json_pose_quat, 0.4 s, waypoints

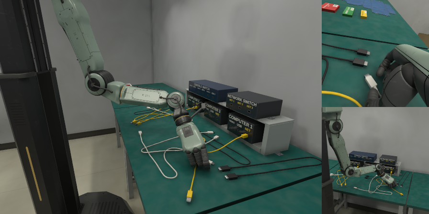R 596 -261 800, 37 -3 -93, -9 -100 0, 19, tips 22 30 129, 23 83 130, 8 52 89, -13 49 79. Base. Camera 392 -838 1211, 6 95 -30, 100 -7 -2
{"arm": {"position": [0.596, -0.261, 0.800], "rotation": [0.008, 0.981, -0.043, 0.190], "gripper": 0.019, "thumb": [0.022, 0.030, 0.129], "index": [0.023, 0.083, 0.130], "middle": [0.008, 0.052, 0.089], "ring": [-0.013, 0.049, 0.079]}, "base": [0.000, 0.000, 0.000]}

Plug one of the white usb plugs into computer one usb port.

{"arm": {"position": [0.592, -0.261, 0.817], "ring": [-0.013, 0.048, 0.080]}}
